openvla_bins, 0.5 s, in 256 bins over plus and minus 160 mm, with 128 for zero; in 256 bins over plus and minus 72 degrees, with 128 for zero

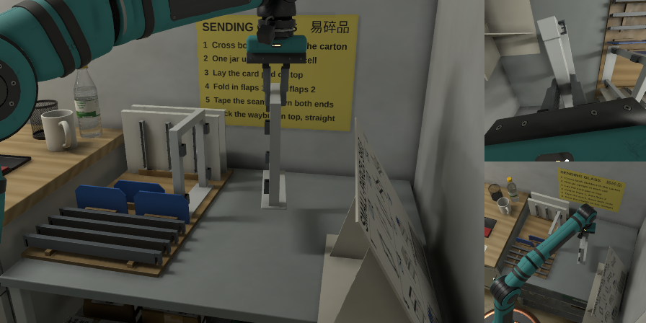R 66 -123 904, 1 93 36, -100 -2 6, 20. Base. Camera 509, -2 -93 -36

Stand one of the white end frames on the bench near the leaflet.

228 111 171 128 137 132 0 128 128 128
